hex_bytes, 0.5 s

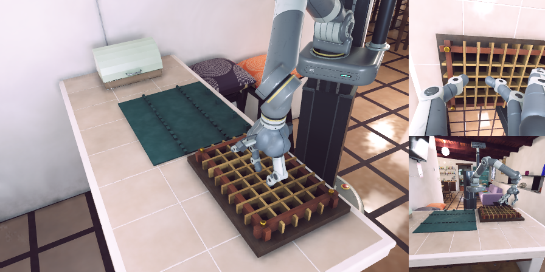R 131 629 695, -6 100 8, -44 -9 89, 36, tips 0 -31 176, 30 118 163, 0 29 178, -30 118 163. Base. Camera 794, -4 58 81, 100 6 0

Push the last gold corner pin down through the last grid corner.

67CA3A70B800800800A7C8007B38008007EE80F80085280180080F7F5800800800
